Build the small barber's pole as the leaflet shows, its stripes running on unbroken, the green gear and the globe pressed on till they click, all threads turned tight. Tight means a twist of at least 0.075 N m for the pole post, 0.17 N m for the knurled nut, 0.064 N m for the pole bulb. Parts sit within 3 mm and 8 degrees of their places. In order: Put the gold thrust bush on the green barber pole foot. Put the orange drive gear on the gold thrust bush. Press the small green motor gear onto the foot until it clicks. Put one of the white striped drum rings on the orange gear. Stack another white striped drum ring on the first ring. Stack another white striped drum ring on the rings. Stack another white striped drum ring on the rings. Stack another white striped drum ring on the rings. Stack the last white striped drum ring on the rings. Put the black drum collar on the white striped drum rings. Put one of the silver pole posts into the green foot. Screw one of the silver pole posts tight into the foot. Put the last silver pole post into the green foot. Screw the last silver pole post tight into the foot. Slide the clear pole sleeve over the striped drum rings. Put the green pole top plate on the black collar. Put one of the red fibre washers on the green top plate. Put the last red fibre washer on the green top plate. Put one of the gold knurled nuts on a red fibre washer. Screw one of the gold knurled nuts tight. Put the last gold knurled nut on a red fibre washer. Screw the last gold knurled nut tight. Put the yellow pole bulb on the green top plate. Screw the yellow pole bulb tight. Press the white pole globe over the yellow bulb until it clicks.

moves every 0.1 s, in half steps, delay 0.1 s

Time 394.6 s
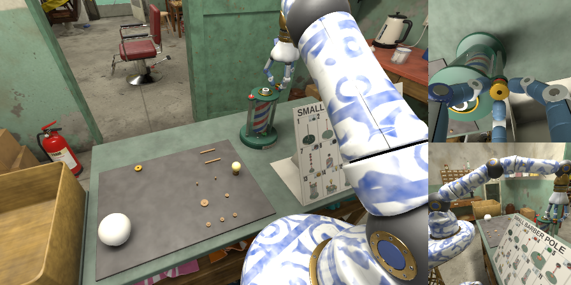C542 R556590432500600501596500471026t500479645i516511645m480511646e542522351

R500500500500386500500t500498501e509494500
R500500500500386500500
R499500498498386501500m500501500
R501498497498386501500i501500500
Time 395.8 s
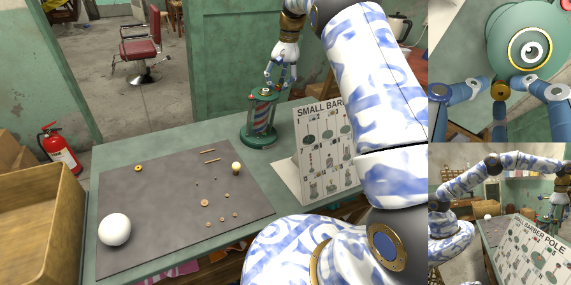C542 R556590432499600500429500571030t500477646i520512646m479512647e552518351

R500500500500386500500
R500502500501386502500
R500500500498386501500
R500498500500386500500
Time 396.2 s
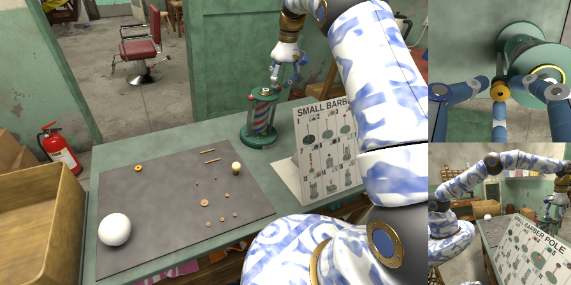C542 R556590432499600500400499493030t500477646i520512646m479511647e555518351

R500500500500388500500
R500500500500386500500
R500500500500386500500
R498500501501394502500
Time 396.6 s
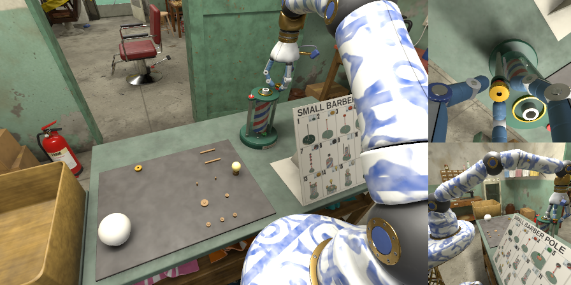C542 R556590432500600500440500420030t500477646i520512646m479511647e558518351

R500498500501434502500
R500498500500474500500
hold
hold
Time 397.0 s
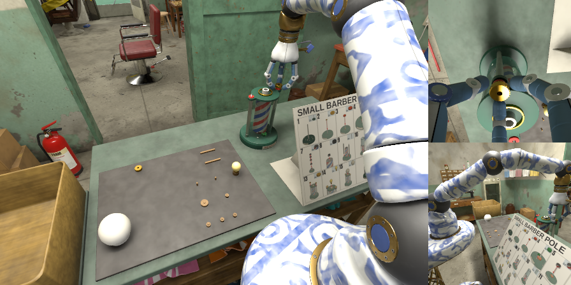C542 R556589432500600500476500403030t500477646i520512646m479511647e560518351

R502500499500508500500t500502500i499499500m502499500
R502500499500516500500t500504500i497498500m504498500e491500500
R500500500500532500500m504498500
R497500499500552500500t500504500i497498500m504498500
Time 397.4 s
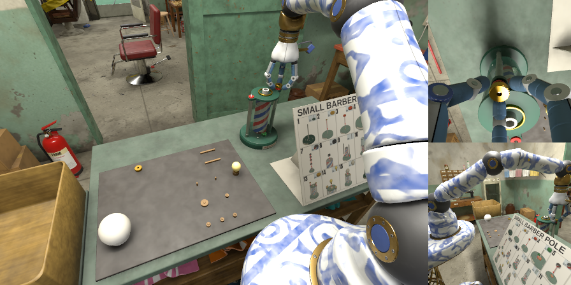C542 R557590432500600500468500405026t500479646i518511646m481511647e558518351

R500500500500580500500t500504500i496498500m504498500
R502498499500604500500t500503499i495497498m506497498
R502498499499616498500t500509496i489494494m512493493
R500500500499618498500t500513493i482491489m518488488
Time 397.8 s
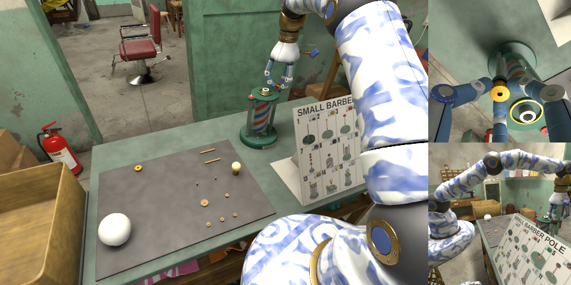C542 R556590432500600500417500444020t500482646i516508646m484510647e556518351

R500500500500620500500
R502498499500618500500i483493491
R502496499500618500500i483494491
R502496499500620500500m516487489
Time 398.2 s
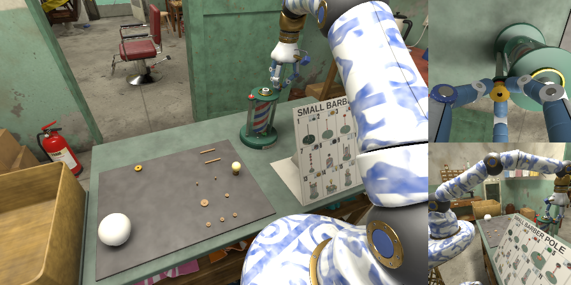C542 R556590432499600500404499528018t500484645i515507645m486510646e553518351

R502496499500620500500
R502496499499618498500
R502496499499620498500
R502496499500620500500i482495491
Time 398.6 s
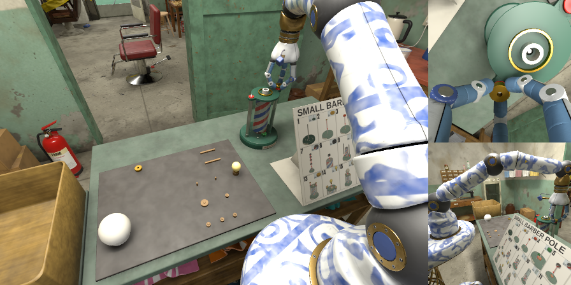C542 R556590432499600500462500593018t500484645i515507645m486510646e550519351

R502496499500620500500
R502496499499618498500
R502496499501620497500e478504501
R502496499502620499500i482495491m516486489
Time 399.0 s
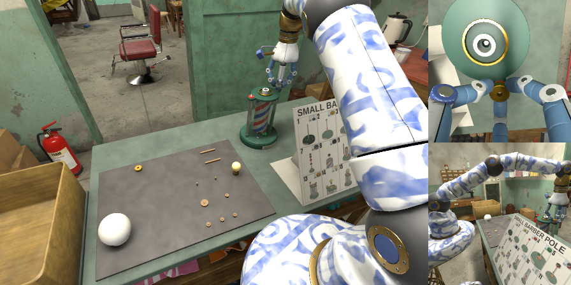C542 R556590432499600500548500588018t500483645i515508645m485509646e546520351

R504496498500620500500
R504496498500618500500
R502496499500620500500
R501496497500620500500
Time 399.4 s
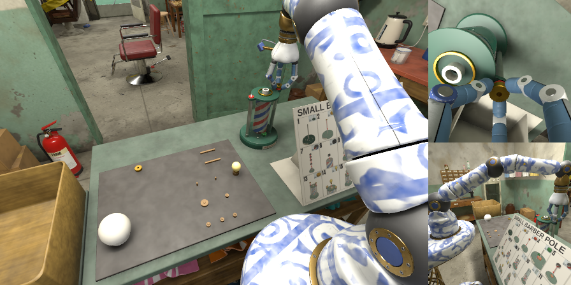C542 R556590432499600500598500517018t500483645i514508645m485508646e543521352

R501496497500618500500
R501494497499618498500i483496491m517488489
R501494497499618498500e483514502
R500496500500620500500
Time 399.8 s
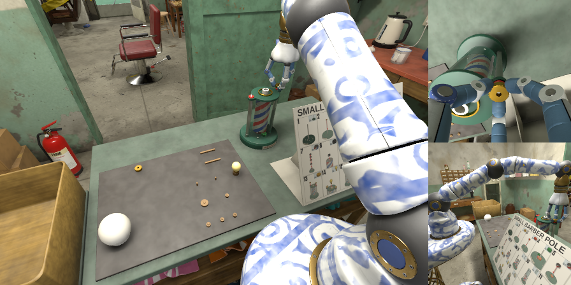C542 R556590432500600500576500435018t500483645i514508645m484508646e540524352

R499494498500620500500
R499494498500610500500
R500496500502570499500
hold
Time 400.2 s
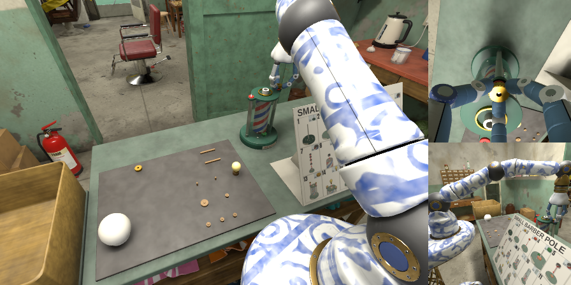C542 R556590432500600500504500400018t500483645i514509645m484508646e539525352

R500494500500504500500
hold
hold
R499494498500496500500t500509496i488496494m514491492
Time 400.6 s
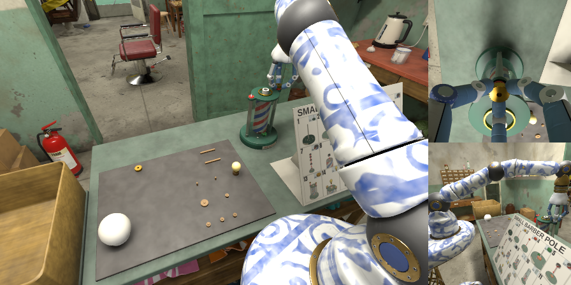C542 R556590432500600500499500400018t500483645i513509645m484508646e539525352

R500494500500492500500t500503499i496498499m505497498
R500494500500490500500t500499500i501500500m499500500
R499496498500480500500t500499500i501500500m499501500
R499498498500444500500t500498499i501501499m499501499
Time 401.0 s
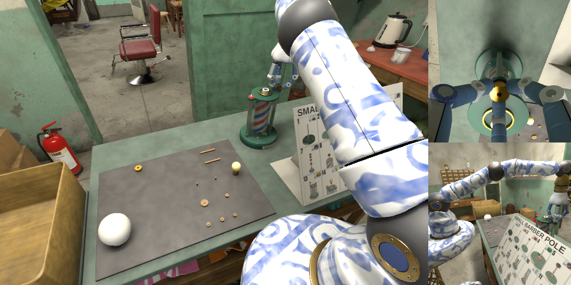C542 R556590432500600500505500400021t500482646i515510646m482509647e539525352

R500500500500408500500t500498499i502501499m499501499
R502500499500392500500
R501500497500386500500t500499500m499501500
R499500498500386500500t500499501e504494498
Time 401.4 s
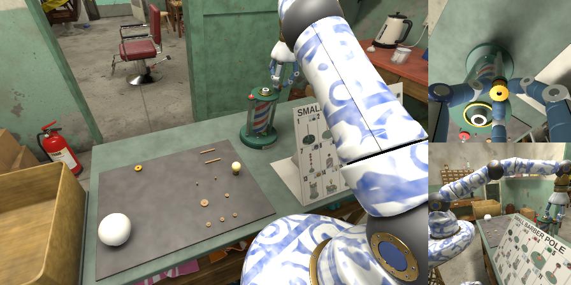C542 R556590432500600500567500426025t500480645i516511645m481510646e541523352

R500500500500386500500t500499501i501500501
R500500500500386500500
R500498500500386500500t500499500i502501501m499501500
R499500498500386500500t500498501i502501501
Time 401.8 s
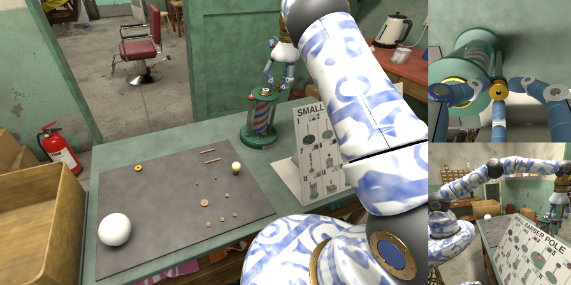C542 R556590432500600501600500502027t500479646i518511646m480510646e543521351

R499500498500386500500
R500500500500386500500
R502500499498386501500i501500500
R502500499498386501500
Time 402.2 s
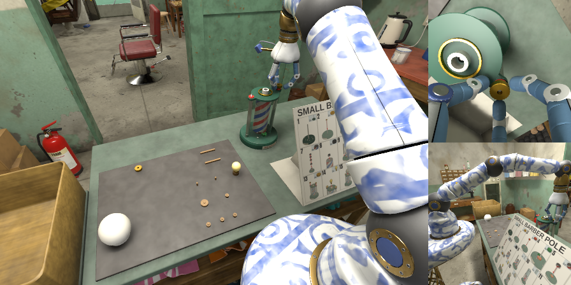C542 R556590432500600501564500577030t500477647i519512646m480511646e546520351

R500500500500388500500i501500500
R500498500500386500500
R500498500500386500500
R500500500498386501500
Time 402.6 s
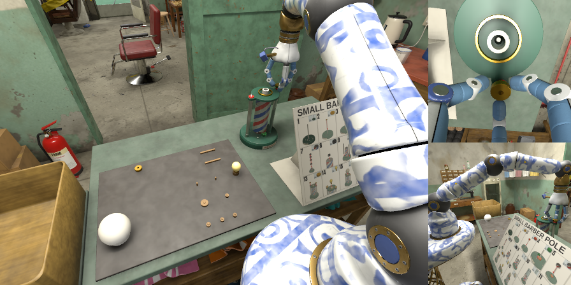C542 R556590432500600500484500599030t500477647i520512646m479511646e550518351

R500500500498386501500
R500500500501388502500e509498500
R500500500501388502500
R499500498500386500500
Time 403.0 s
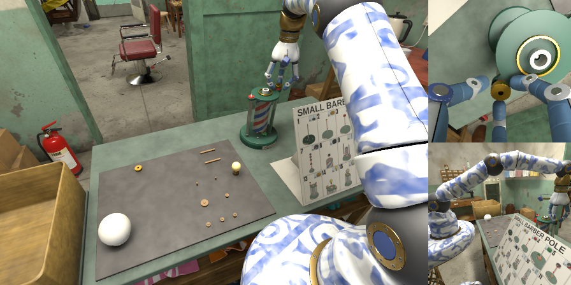C542 R556590432499600500415499553030t500477647i520512646m479511646e553518351

R500500500500386500500
R500500500500386500500
R500500500500386500500
R500500500500386500500
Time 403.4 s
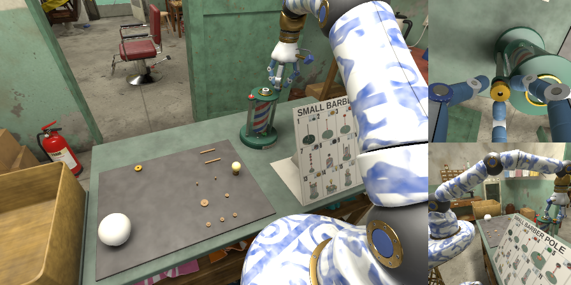C542 R556590432499600500404499471030t500477647i520512646m479511646e556518351

R498500501500386500500
R500500500500386500500
R500500500501394502500
R500500500501434502500
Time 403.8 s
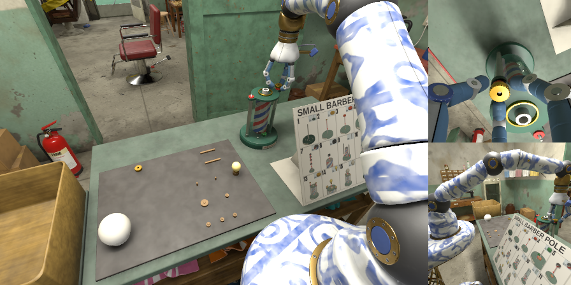C542 R556590432500600500458500409030t500477647i520512646m479511646e559518351

R499498498500476500500
hold
R500500500
Rt500503500i498499501m502500501
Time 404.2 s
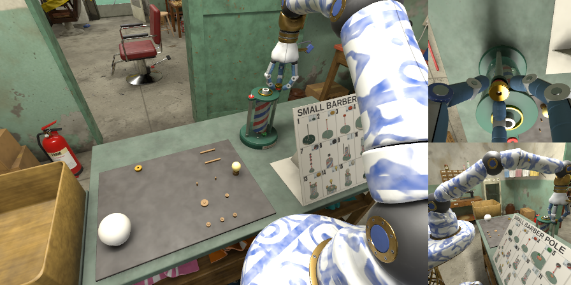C542 R556590432500600500477500403030t500477647i520512646m479511646e559518351

R500500500500506500500t500505500i496498501m504499501
R500500500500514500500t500505500i496497500m504498500
R500498500500530500500t500504500i495497500m505497500
R500500500500550500500t500504498i494496497m505497497
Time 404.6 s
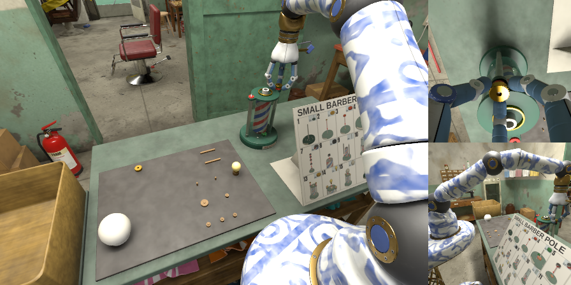C542 R556590432500600500469500405023t500481647i517510647m483510647e559518351

R500500500500578500500t500509496i488493494m511493494
R499500498500600500500t500514493i483491490m516489490
R502498499499610498500t500514493i483491490m516489490
R502498499499610498500t500515493i482491490m517488490
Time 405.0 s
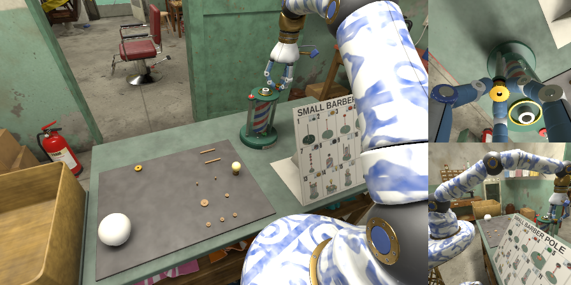C542 R556590432500600500420500440018t500483646i514508646m485510646e557518351

R502498499500610500500i483490490
R502496499500612500500t500514493
R502496499500612500500e479500500
R502498499500610500500
